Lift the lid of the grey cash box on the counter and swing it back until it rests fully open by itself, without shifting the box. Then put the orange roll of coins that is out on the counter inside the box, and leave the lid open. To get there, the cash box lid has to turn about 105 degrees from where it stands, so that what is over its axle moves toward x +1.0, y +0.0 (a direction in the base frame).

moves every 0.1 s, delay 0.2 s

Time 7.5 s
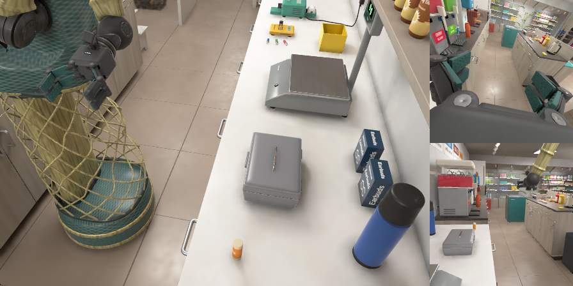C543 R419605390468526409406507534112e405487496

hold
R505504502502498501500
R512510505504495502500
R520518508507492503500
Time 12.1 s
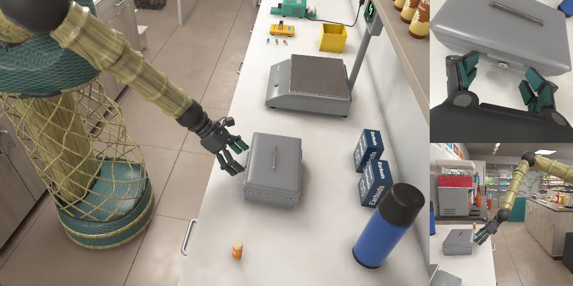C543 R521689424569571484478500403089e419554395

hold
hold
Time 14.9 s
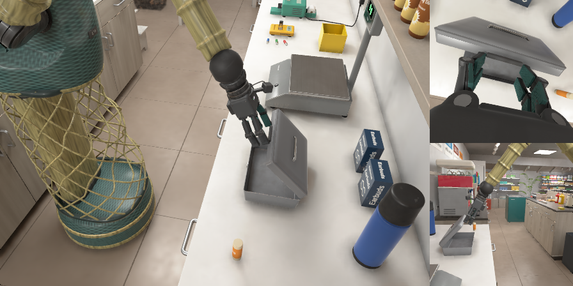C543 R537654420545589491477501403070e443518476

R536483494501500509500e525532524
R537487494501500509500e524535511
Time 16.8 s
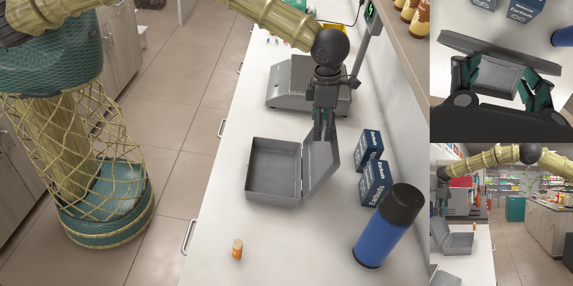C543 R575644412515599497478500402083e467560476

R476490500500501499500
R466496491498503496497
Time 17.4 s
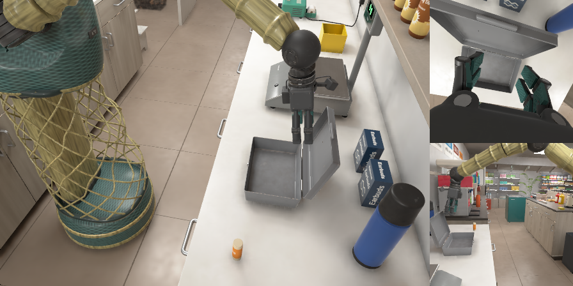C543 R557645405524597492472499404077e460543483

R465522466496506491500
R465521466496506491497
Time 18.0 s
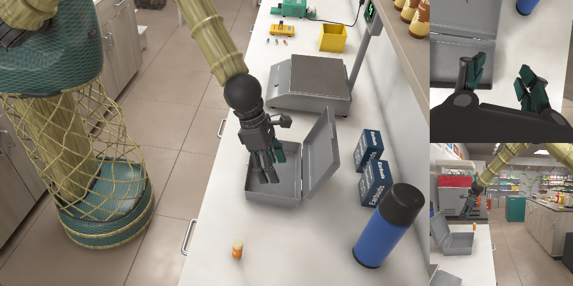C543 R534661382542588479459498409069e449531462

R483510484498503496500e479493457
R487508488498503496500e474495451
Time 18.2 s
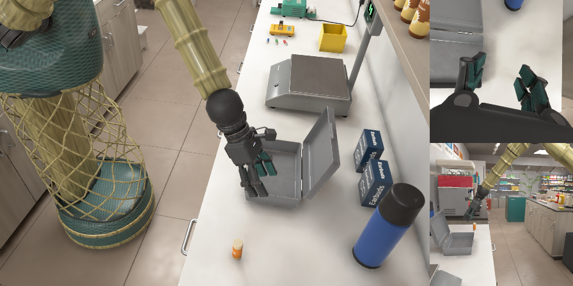C543 R528664377545586476456498410069e444528451

R486508487498503496497
R484509485499502496500
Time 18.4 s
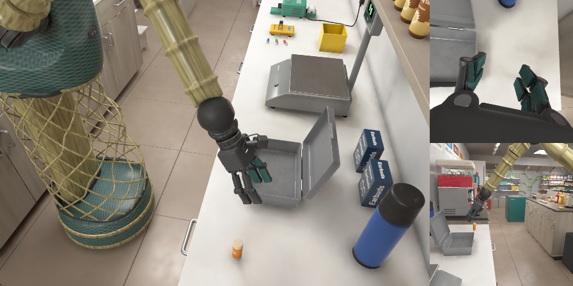C543 R526666374547584473454497411069e438527440

R485509485499502496497
R486509485499502496500e458513437
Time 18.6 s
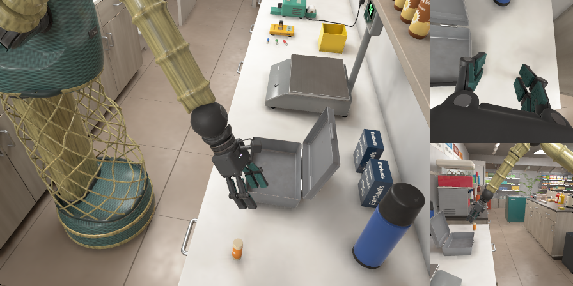C543 R522668371549582471452497412066e430527427

R486508487498502496500e462516446
R486507487498502495500e467517455
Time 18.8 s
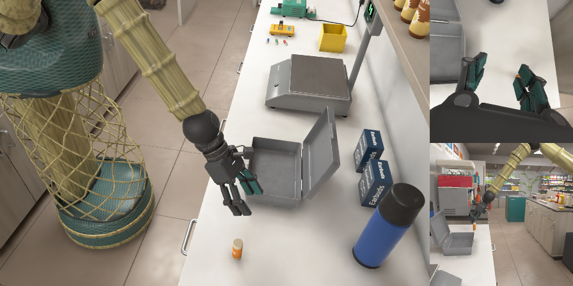C543 R519671368551581469451498413065e421530413

R483510484498503494500e467520458
R479513479498504494497e460527452
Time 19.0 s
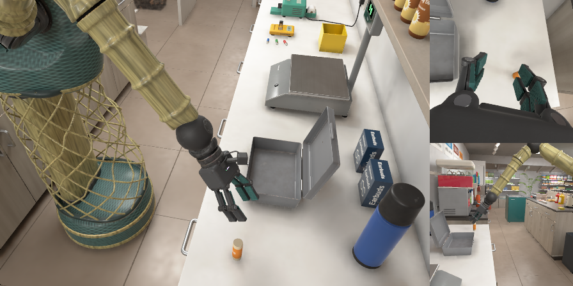C543 R516672365553578467449498414065e414533404

R477515477498504494500e455532450
R480513480498503494500e461530459
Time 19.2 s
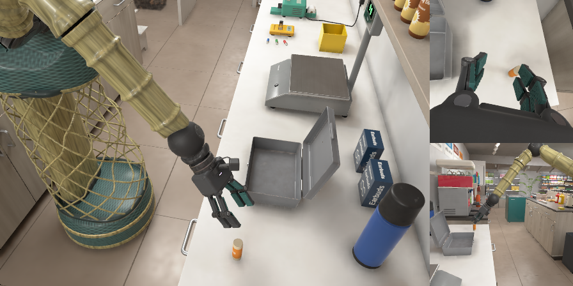C543 R512675361555575464446499416062e405538394

R485510486498502495500
R493504494
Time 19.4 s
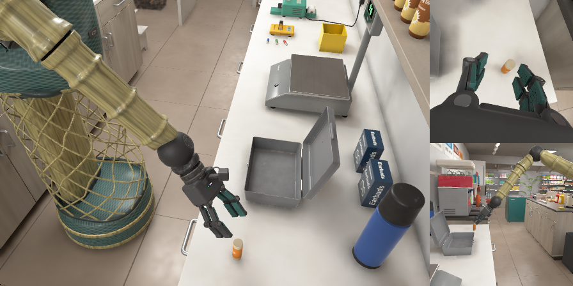C543 R507678356557573462444500417062e397545385

R498500500
hold
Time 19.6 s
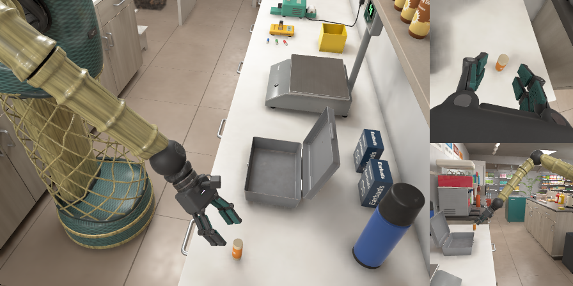C543 R505680353558571460444501417062e393548382

hold
hold
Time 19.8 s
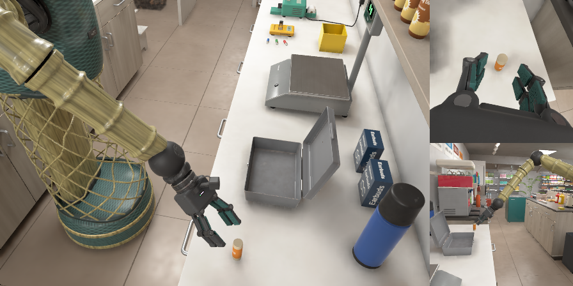C543 R505680354558571460444500417062e393548382

hold
hold
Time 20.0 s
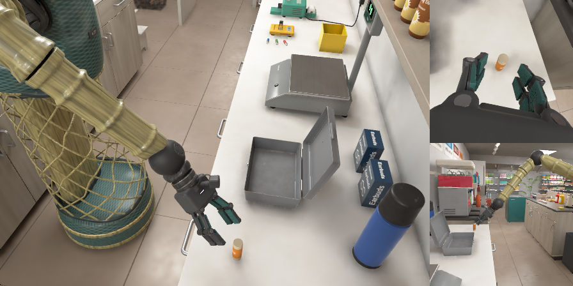C543 R505679354558571460444500417062e393548382

R500500500
hold
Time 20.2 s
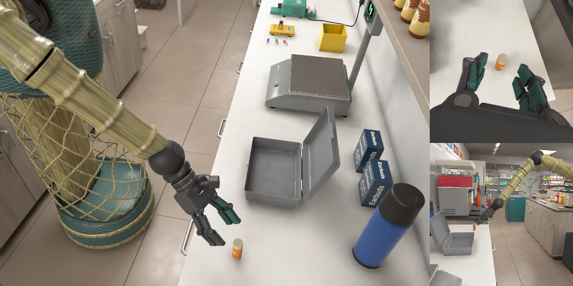C543 R505680354558571460444500417062e393548381

hold
R505505498500500500497
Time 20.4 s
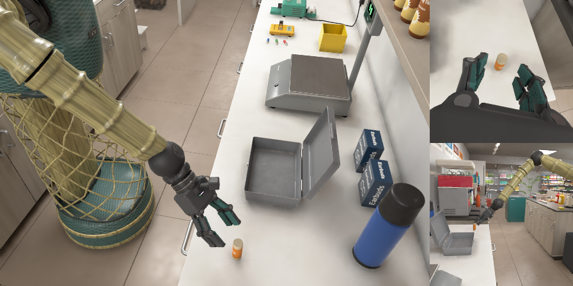C543 R505680354558571460444500417062e393548381

R510513495500500500492
R514518493
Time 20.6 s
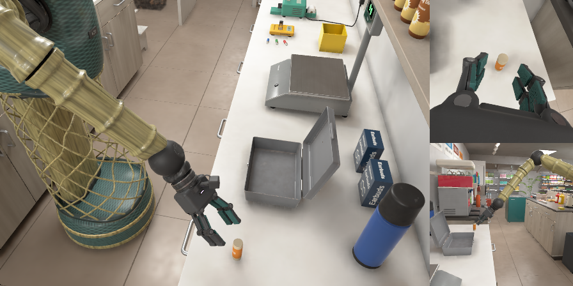C543 R506680354559571460444500417062e394549381

R514517493499500500488
R512514494
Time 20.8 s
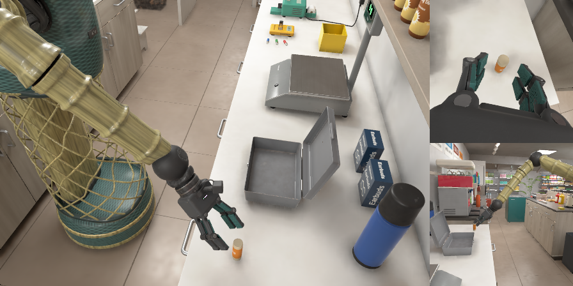C543 R509685352558571460444500417062e397553381

R511512495500500499485
R510510495
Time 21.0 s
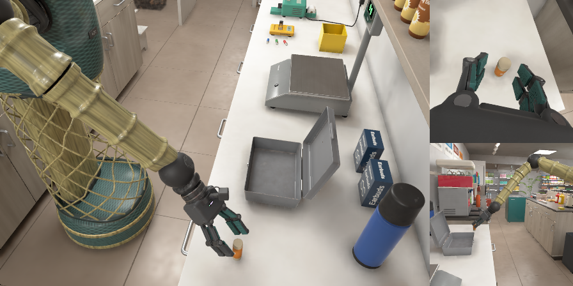C543 R511688350558571460444500417062e400556382

R508510495500500500500
hold
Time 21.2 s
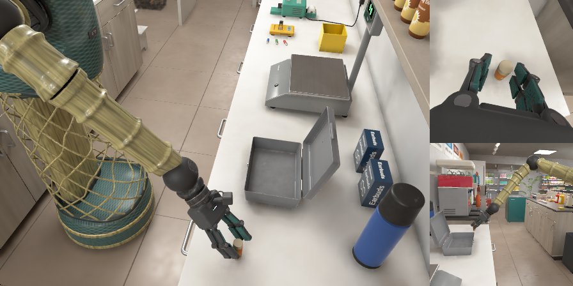C543 R513690349559571460443500418047e402559381

hold
R499498501
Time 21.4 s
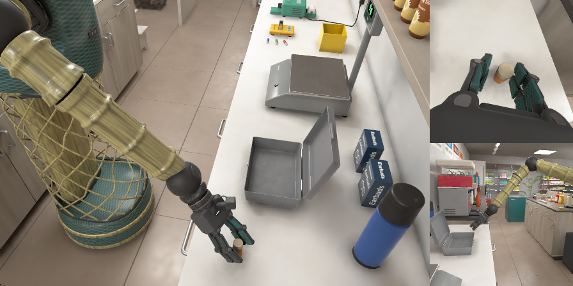C543 R515692348558571460443500417047e404560382

R499499500500500500466
R500500500
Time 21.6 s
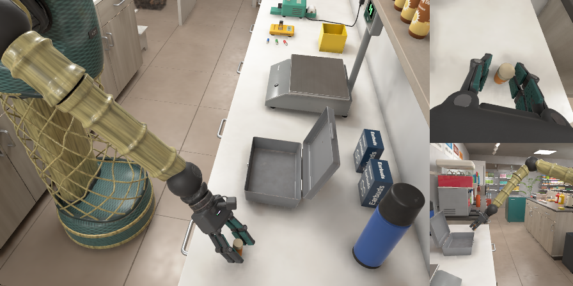C543 R515692348558571460443500417047e404560382

hold
hold
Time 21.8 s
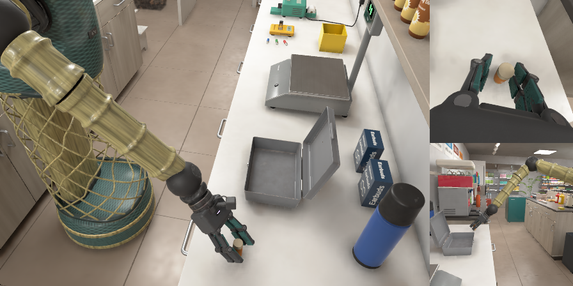C543 R515692348558571460443500418029e404560382

R500497501
R500488501
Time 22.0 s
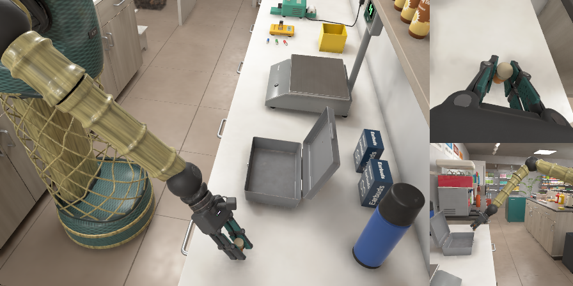C543 R515692348558571460443500417024e404560382

R500476502
R502465505
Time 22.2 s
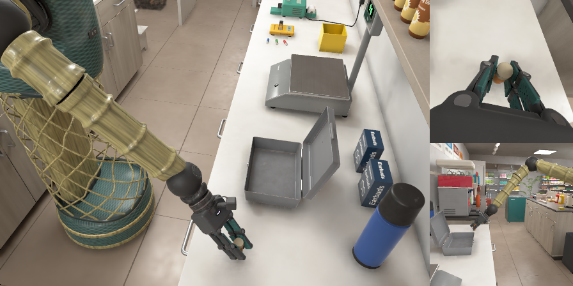C543 R515691348558571460443500418024e403559382

R503461508
R504466509
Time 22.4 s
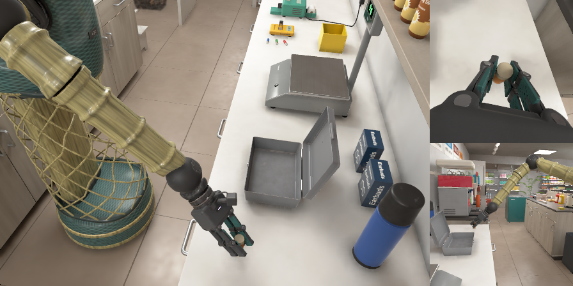C543 R515684348559571460444500417024e403553384

R504475508
R502488505
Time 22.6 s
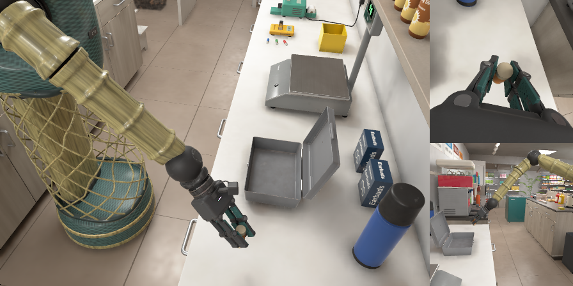C543 R516676350559571460444500417024e403546388

hold
R499499500
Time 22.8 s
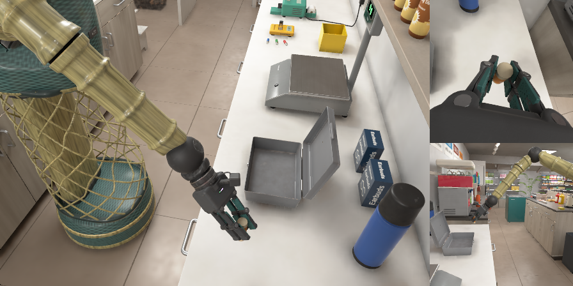C543 R517673351558571460444500417024e404543390

hold
hold
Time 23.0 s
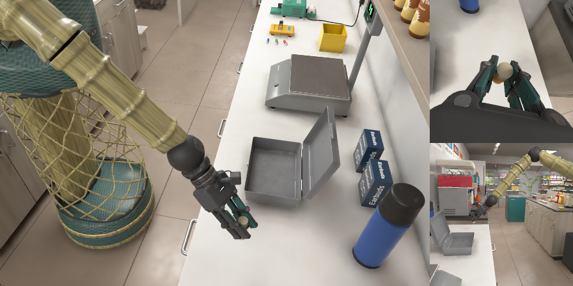C543 R517673351558571460444500417024e404543390

hold
R500498502
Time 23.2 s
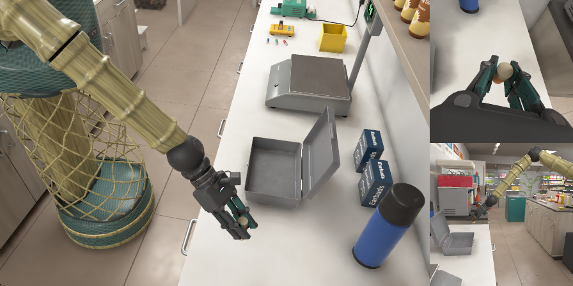C543 R516673351558571460444500417024e404543390

R500498503
hold
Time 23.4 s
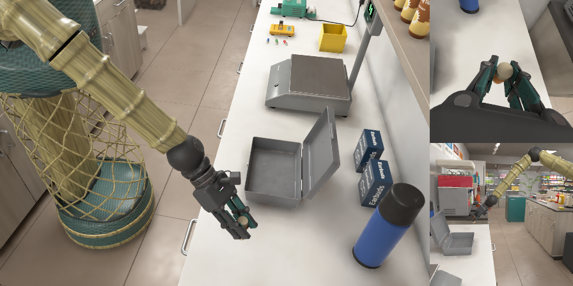C543 R517673351558571460444500417024e404543390

hold
R500498501
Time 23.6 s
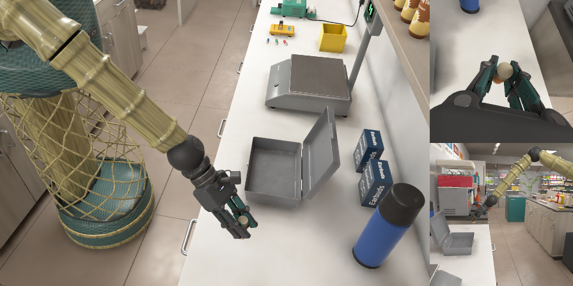C543 R517673352558571460444500417024e404543390

hold
R501498504
R506498513
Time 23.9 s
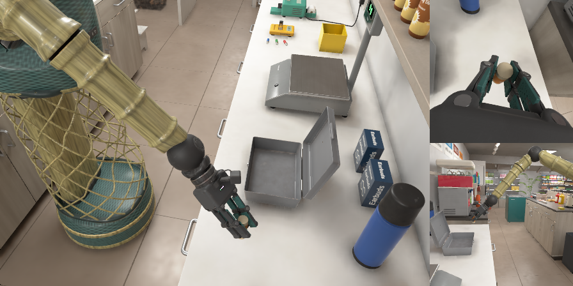C543 R517673352558571460444500417024e404543390

R511498524500499500500
R518497535499498500500
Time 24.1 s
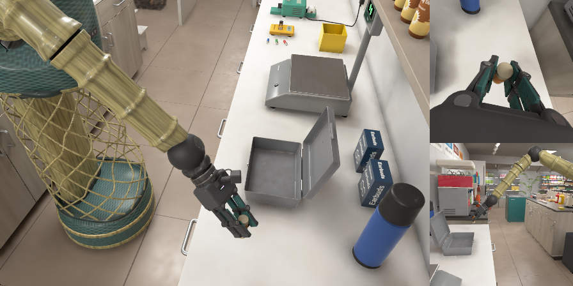C543 R518673354558571460444500417024e405543391

R522496543499497500500
R523497546
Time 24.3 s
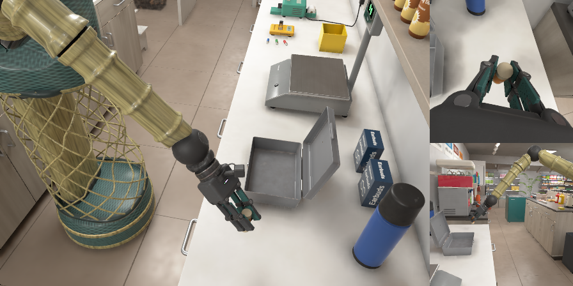C543 R522672360559571461445500417024e409542394

R523497547501498500500
R523497547501497500500
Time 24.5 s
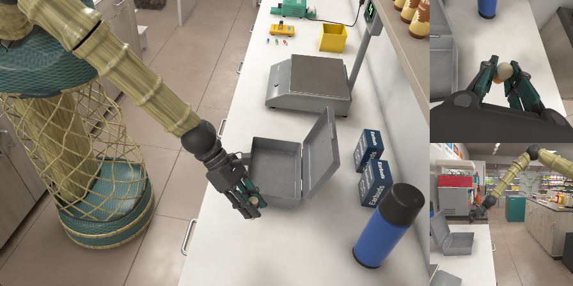C543 R527672370560571461446499416024e414541398

R524496547500497500500e521499520
R524497546500497500500e522499522
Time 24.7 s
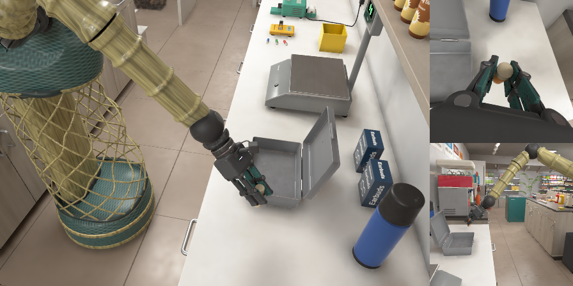C543 R532671380560571463448500415024e419540403

R523498546500497500500
R523499546500497499500
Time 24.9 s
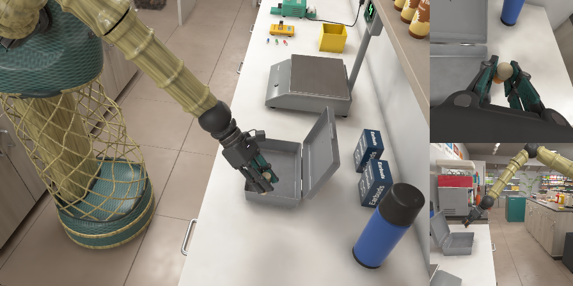C543 R538671390561571464449500414024e424539408

R522503543500498499500
R517514535500498500500
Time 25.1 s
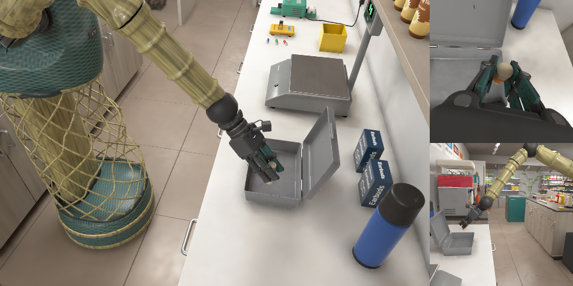C543 R543671399562571465451500413024e429539414

R512526524
R506533512
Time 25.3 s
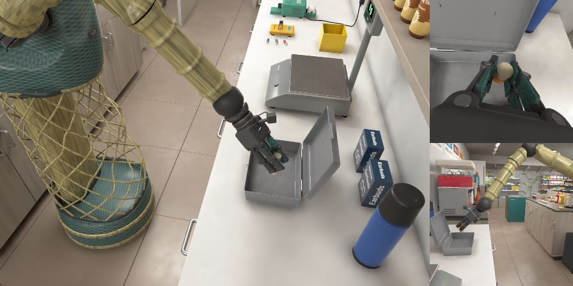C543 R547673407562571466452500412024e435541419

R501533503
R499526500
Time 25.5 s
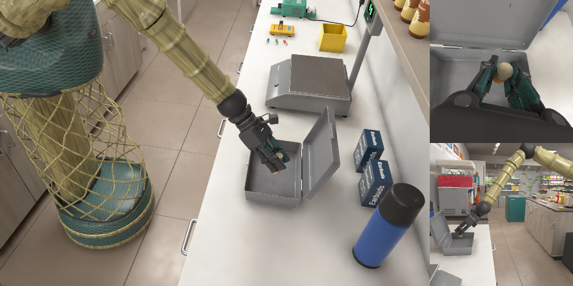C543 R549681410562571466453499412024e439547419

R499519501
R499512501e501513492
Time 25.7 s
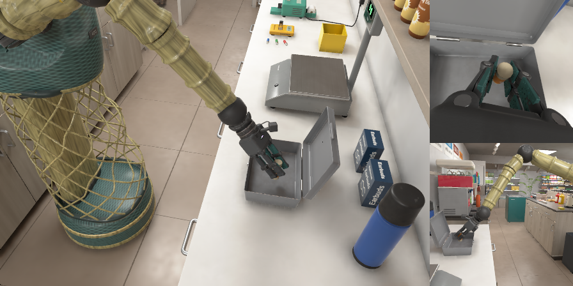C543 R549687410562571466453500412024e440552417

R499506501e499509493
R499502500e499503497
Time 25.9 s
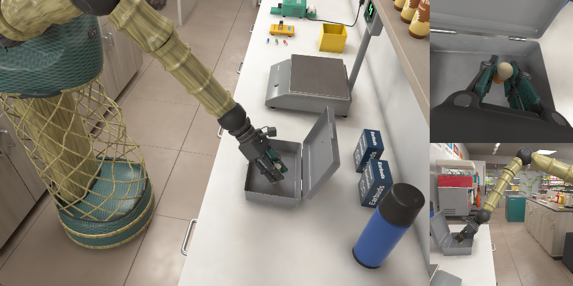C543 R549690410562571466453500412024e441555416

Re500501500
hold
